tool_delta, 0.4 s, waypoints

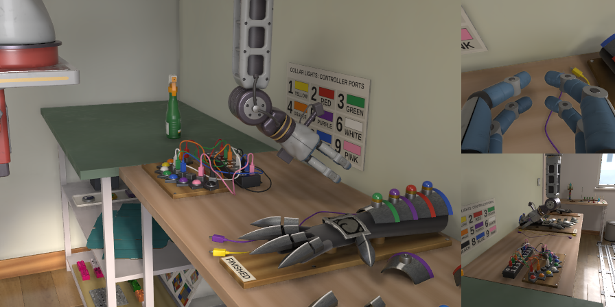R 237 357 1186, 78 59 20, 25 0 -97, 16, tips 18 -16 147, 18 16 147, -18 16 147, -18 -16 147. Base. Camera 451, 0 26 96, 100 -1 0

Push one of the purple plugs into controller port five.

R496550557483522510501i500500500m500500500r500500500 B500500500
